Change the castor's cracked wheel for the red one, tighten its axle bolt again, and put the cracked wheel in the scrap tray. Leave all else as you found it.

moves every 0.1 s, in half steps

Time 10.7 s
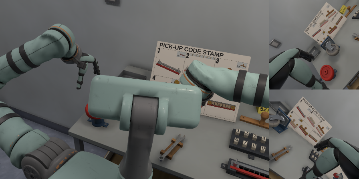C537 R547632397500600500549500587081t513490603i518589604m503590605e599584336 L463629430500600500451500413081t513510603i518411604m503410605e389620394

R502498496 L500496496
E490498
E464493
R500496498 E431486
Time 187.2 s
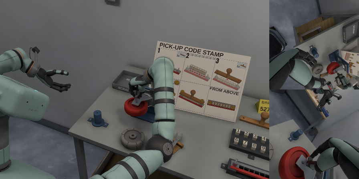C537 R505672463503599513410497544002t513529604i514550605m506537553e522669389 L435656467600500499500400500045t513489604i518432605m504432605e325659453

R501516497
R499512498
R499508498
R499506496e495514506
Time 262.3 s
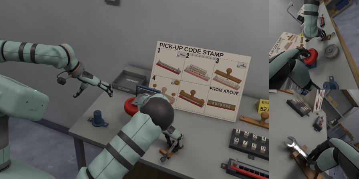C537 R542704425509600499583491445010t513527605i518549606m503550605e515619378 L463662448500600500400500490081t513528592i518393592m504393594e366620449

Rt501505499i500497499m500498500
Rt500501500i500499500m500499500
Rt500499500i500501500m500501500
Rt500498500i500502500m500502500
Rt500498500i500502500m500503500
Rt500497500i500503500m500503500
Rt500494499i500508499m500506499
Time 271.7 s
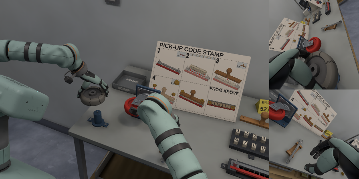C537 R529662400500600501570500572025t513521605i518558605m503558605e535639314 L460666457490600499404490472081t513516601i518406601m504407604e369619448

L443490537499482503500
L462492523498488501500t498487503i500510503
L481492511500494500500
hold
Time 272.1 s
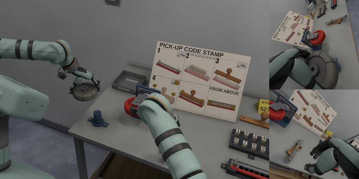C537 R529662400500600500570500572025t513521605i518558605m503558605e535640314 L453665462490599498407490465081t513516601i518406601m504407604e362618448

L497496499501500502500
hold
B501500500
B507498500
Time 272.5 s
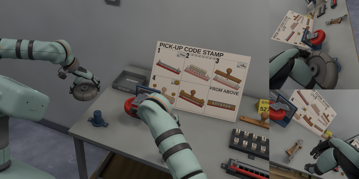C537 R529662400500600501570499572025t513521605i518558605m503558605e535640314 L453665462489599498407489465081t513516601i518406601m504407604e362618448

B519493500
R502500503498500501500 B532489500
B543486500
B550483500
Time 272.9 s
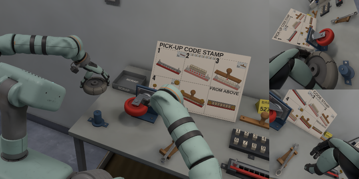C537 R541662412500600500570500572025t513521605i518558605m503558605e544639325 L464666474489599498407489465081t513516601i518406601m504407604e372619458

L500496500 B553482500
B552483500
B546485500
B537488500
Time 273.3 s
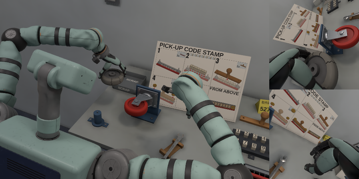C537 R557662429500600500570500572025t513521605i518558605m503558605e560640342 L480666491489599498407489465081t513516601i518406601m504407604e387618475

B526492500
B513496500
hold
Lt499488503m500511502
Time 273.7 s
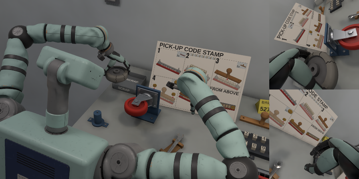C537 R559662433500600500570500572025t513521605i518558605m503558605e565640347 L483665495489599498407489465081t513516601i518406601m504407604e391618480

hold
hold
hold
hold
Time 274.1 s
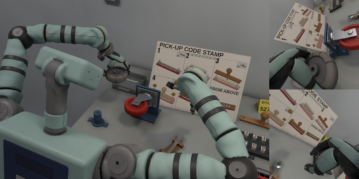C537 R560662433500600500570500572025t513521605i518558605m503558605e565639347 L483666495489599498407489465081t513516601i518406601m504407604e392618481

hold
hold
hold
L504496517
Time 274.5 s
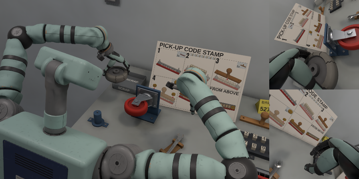C537 R559662433500600500570500572025t513521605i518558605m503558605e565639347 L483665495489599498407489465081t513516601i518406601m504407604e392618480

L513498537
L521498563
L528502585502498499500
L534516596
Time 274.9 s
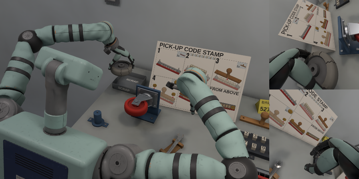C537 R559662433500600500570500572025t513521605i518558605m503558605e565639347 L489666511489599498407489465081t513516601i518407601m504407604e399623483

L534534600503498501500
L531558592
L528576580e569572506
L519580564503500498500t500489503i498510504m500512502e560568503
